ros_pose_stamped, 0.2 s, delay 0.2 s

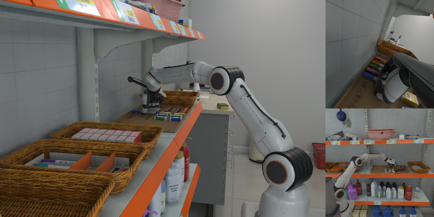R 690 -586 7, 30 -19 -93, 1 -98 21, 0, tips 25 52 155, 26 81 157, 9 62 96, -14 57 86, -30 57 78. Base. Camera 227 1009 357, 22 -96 -19, -97 -23 1
pose: {position: {x: 0.6896, y: -0.5857, z: 0.0075}, orientation: {x: 0.983, y: 0.022, z: 0.151, w: 0.102}}
gripper: {position: 0.0000}
thumb: {thumb_x: 0.0247, thumb_y: 0.0518, thumb_z: 0.1547}
index: {index_x: 0.0261, index_y: 0.0806, index_z: 0.1566}
middle: {middle_x: 0.0090, middle_y: 0.0615, middle_z: 0.0961}
ring: {ring_x: -0.0136, ring_y: 0.0574, ring_z: 0.0859}
little: {little_x: -0.0298, little_y: 0.0569, little_z: 0.0777}
base: {forward: 0.0000, left: 0.0000, turn_left: 0.000}

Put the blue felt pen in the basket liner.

pose: {position: {x: 0.6889, y: -0.5601, z: 0.0334}, orientation: {x: 0.984, y: 0.022, z: 0.149, w: 0.098}}
thumb: {thumb_x: 0.0254, thumb_y: 0.0566, thumb_z: 0.1528}
index: {index_x: 0.0265, index_y: 0.0774, index_z: 0.1545}
middle: {middle_x: 0.0090, middle_y: 0.0615, middle_z: 0.0907}
ring: {ring_x: -0.0137, ring_y: 0.0589, ring_z: 0.0806}
little: {little_x: -0.0301, little_y: 0.0584, little_z: 0.0736}
